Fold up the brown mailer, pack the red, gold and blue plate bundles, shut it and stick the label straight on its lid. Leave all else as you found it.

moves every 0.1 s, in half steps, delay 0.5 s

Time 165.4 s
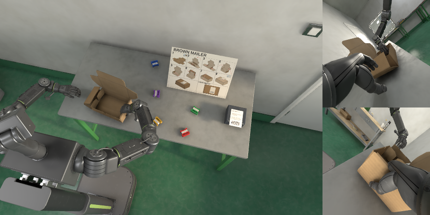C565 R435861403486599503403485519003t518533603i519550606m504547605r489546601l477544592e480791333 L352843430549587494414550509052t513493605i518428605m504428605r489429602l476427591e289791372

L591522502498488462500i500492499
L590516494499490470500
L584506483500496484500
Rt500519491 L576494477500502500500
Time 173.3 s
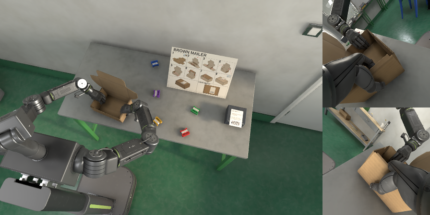C565 R435861402485599503403485520004t514531604i517549606m504547605r489546601l477545591e480791333 L389857425498600500409498542022t513483604i517451603m504445603r489446601l476443592e321787388

L497510497500500503500t503475490i499511496m500505499l500504500
L496512499t503474489i499513495m500505499r500502499l500504500
R498504499 L494512501t503474489i499515494r500502499
L492514501i498515493
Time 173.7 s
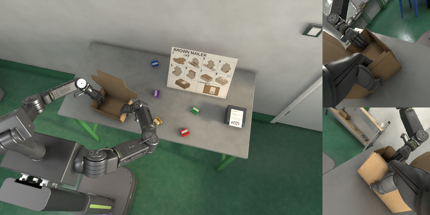C565 R435861402485599503403485520004t514531604i517549606m504546605r489545601l477545591e480791333 L387858426498600501409497542007t513474602i518457602m504452602r490449601l477450592e321787388

L490516502i501516492m500505498
Rt494514494i500488495m500496498 Li500517491m500506497l501502499
Rt494513494 Lt503474487i498515492m500505498
hold
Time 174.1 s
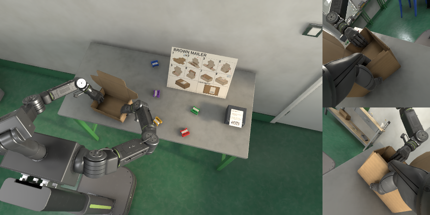C565 R435861402485599503403485520004t514531604i517549606m504547605r489545601l477545591e480791333 L387858426496600501409496542004t513472602i516456604m504455603r490451601l477454592e321787388

Rt494514494
Rt494517493i499486495m500495498
Rt495519492i499485494m501494497
hold
